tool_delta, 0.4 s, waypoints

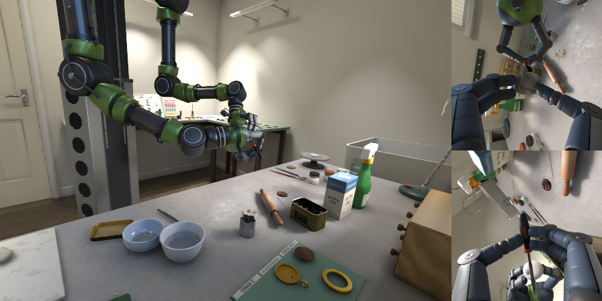R 117 175 688, 72 45 53, -62 76 20, 6, tips 0 -13 128, 12 10 130, -12 10 129. L 93 139 768, 34 43 -84, -43 86 26, 29, tips 0 23 128, 12 -23 131, -12 -23 130. Base. Camera 360, 1 25 97, 100 -5 0

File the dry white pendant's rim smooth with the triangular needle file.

R489501498500500500494t500509495i500492495m500493496 L500500499500501499485t500489495i500510496m500510496 B500500500
